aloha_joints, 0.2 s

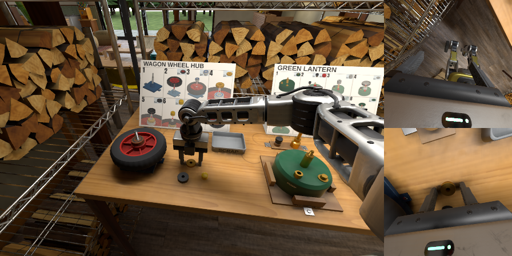R joints 79 38 -95 85 -98 77 -101, 494 -197 13, 0 1 -100, -52 -85 -1, 54. L joints 1 132 31 132 -39 81 -130, 257 225 311, 0 0 -100, 0 -100 0, 110. Torso joints 407. Base. Head -24 37. Camera 119 -35 474, 73 -32 -60, -40 -91 0
[0.021, 2.306, 0.546, 2.307, -0.682, 1.418, -2.271, 1.00, 1.372, 0.670, -1.664, 1.477, -1.707, 1.336, -1.763, 0.49, 0.407, 0.000, 0.000, 0.000, -0.417, 0.647]

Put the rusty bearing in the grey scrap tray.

[0.022, 2.305, 0.545, 2.308, -0.682, 1.418, -2.271, 1.00, 1.401, 0.682, -1.651, 1.501, -1.690, 1.369, -1.756, 0.49, 0.407, 0.000, 0.000, 0.000, -0.416, 0.647]
